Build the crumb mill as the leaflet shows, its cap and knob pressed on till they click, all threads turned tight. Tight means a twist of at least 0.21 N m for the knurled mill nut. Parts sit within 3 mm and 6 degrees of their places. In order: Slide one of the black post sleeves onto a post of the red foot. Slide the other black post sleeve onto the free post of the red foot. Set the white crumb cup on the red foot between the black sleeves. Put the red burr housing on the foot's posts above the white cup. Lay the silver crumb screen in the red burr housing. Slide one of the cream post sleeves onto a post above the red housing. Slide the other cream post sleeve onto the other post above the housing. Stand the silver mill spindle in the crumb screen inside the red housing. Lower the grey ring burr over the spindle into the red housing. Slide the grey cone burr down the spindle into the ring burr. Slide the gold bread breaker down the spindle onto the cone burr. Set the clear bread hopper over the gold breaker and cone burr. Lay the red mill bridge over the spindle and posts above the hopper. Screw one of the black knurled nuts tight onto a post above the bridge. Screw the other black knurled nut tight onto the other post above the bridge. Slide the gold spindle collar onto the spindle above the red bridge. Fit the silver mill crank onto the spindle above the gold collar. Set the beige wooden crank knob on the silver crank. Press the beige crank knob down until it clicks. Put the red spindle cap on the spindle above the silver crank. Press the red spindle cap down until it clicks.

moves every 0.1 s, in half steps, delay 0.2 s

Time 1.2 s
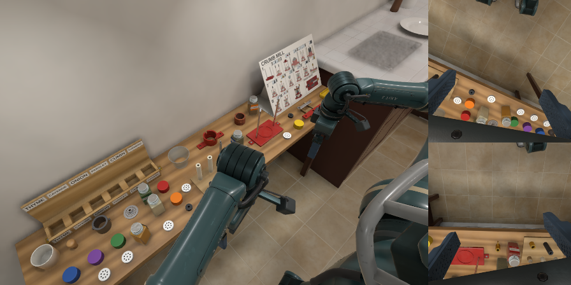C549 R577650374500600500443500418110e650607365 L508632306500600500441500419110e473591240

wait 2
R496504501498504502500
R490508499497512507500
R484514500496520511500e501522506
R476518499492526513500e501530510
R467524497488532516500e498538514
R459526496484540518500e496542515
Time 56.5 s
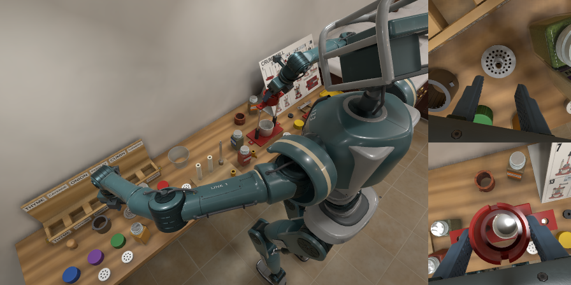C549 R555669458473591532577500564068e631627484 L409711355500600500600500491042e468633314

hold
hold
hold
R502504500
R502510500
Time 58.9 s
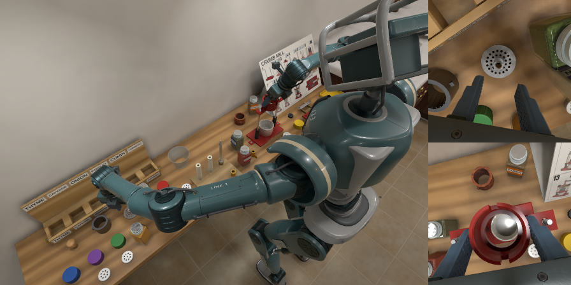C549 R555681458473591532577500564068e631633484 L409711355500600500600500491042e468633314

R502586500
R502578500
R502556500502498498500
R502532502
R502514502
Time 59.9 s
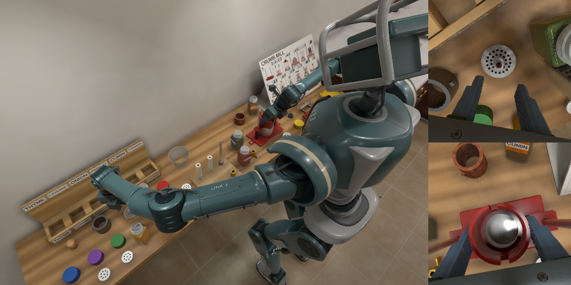C549 R555702458472590533576500565072e632644483 L409711355500600500600500491042e468633314

hold
R502494498 L498502502
R507474491 L496514515
R514448484500498500460 L496530525
R512424482498490498460e507454507 L497546519
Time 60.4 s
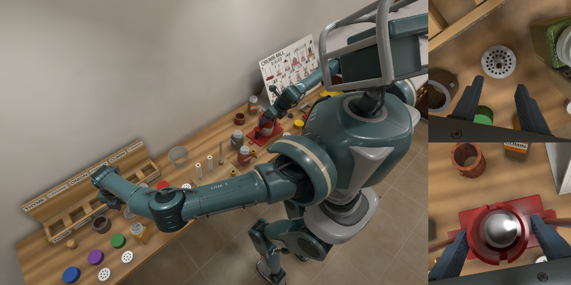C549 R556699457472590533576500565078e632644483 L408713357500600500600500491042e468633316

R508412487498480498460 L499556506
R503402492498470498467 L498550500
R504398497498464498500 L500536500500500500467
R515408506498460498500 L500516500
R531426516497460496500
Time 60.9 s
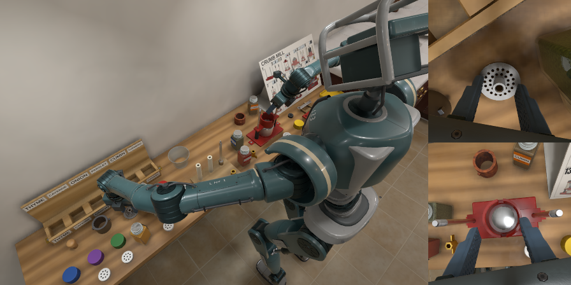C549 R558675455467591524559500581038e637631484 L408725358501600500600499492032e467639323

R553452529497460496500 L500500500
R571472540499460496500
R586488546500460498500
R592496549500460498500
R597500553499460496500
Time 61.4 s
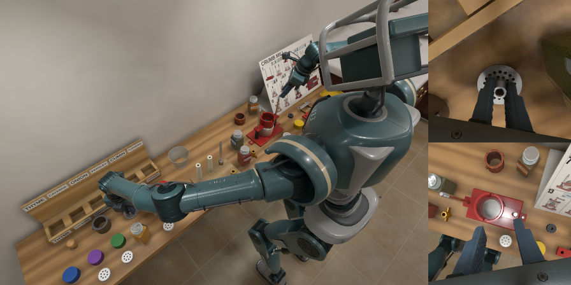C549 R575666464463592511527500596037e664628477 L408725358500600500600500492014e467639323

R597502555499460496500
R597502553499460496500
R594502551501462496500
R581500543501466496500
R561500534499474496500
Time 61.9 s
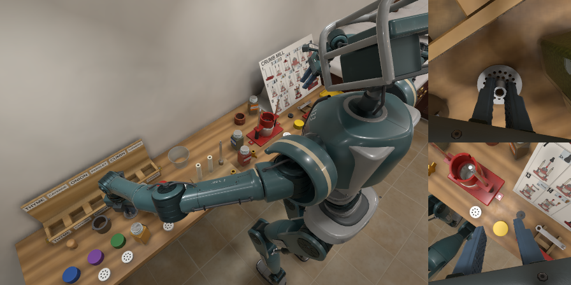C549 R597666476464593499496500600037e689628459 L408725358500600500600500492014e467639323

R533500517500484498500
R511500506
hold
hold
hold
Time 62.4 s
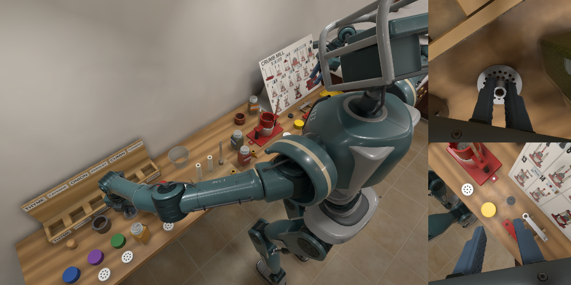C549 R606666481466594494484500599037e693628455 L408725358500600500600500492014e467639323

hold
R500500500 L500500502
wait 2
L500468502
L500434502
L500402500
L502390500
L502384500
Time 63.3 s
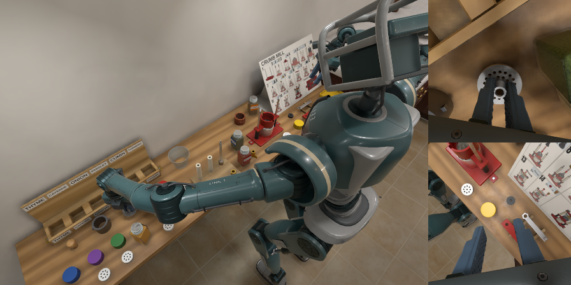C549 R606666481466594494484500599037e693628455 L408713359500600500600500491014e467634319

L500386500
L500386500
L503386504
L514390510e503462495
L529398520
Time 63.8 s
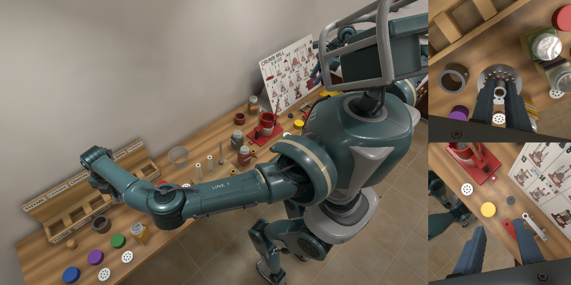C549 R606666481466594494484500599037e693628455 L408686359500600500600500491014e469625313

L554420537
L574446552500502500500
L588474562
L592490565
L594500565500500498500
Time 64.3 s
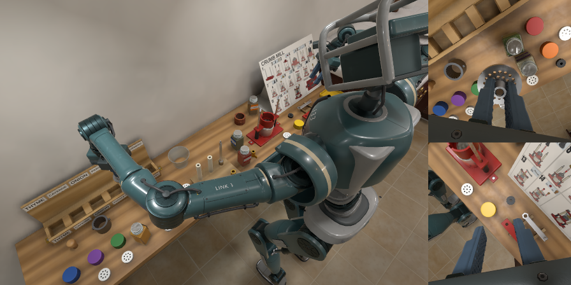C549 R606666481466594494484500599037e693627455 L421665367499600500600501491014e470620310

L597502567
L597502567e495490521
L597500567e494484529
L595498567e493484535
L595500567e492486544
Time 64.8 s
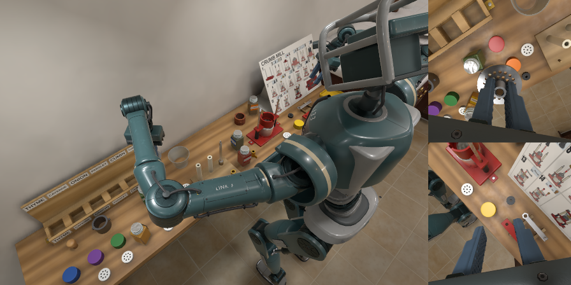C549 R606666481466594494484500599037e693628455 L448664386500600499600500491014e469618314

L595500567e493484548
L594500565
L594498565500500500500
L594500565
L594500565
